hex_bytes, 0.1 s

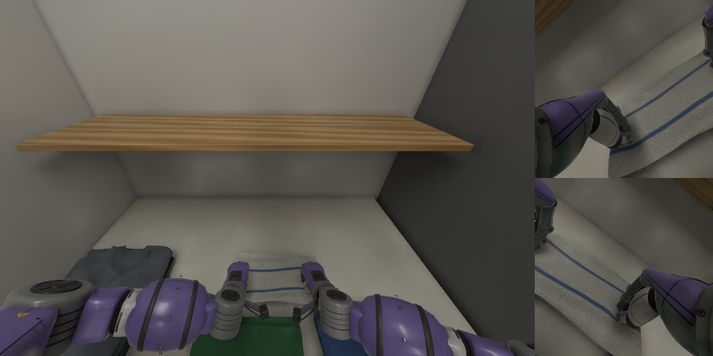R 129 628 296, -1 98 20, -4 -20 98, 3, tips 15 38 124, 21 56 125, 4 56 125, -13 56 122. L -77 628 297, 0 98 20, 4 20 -98, 3, tips 15 -38 125, 21 -56 126, 4 -56 125, -13 -56 122. Base. Head 0 34. Camera 1453, 0 56 83, 100 0 0

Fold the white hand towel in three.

800800800800800800ECE800800800800800800800800800800800800800800800800800800ECE800800800800800800800800800800800800800800800800800
